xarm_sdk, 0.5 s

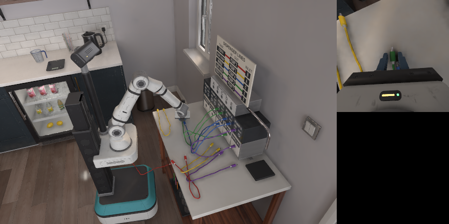R 536 143 797, 7 52 -85, 99 -15 -1, 28. Base. Camera 334 -1244 1997, 6 78 -63, 99 -12 -6
arm.set_servo_cartesian([536.0, 142.7, 797.3, -179.1, -31.6, 80.7])
arm.set_gripper_position(220)
base.move(0.0, 0.0, 0.0)

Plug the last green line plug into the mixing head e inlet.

arm.set_servo_cartesian([536.0, 143.6, 795.6, -179.2, -31.6, 80.7])
arm.set_gripper_position(3)
base.move(-0.1, 0.0, 0.0)
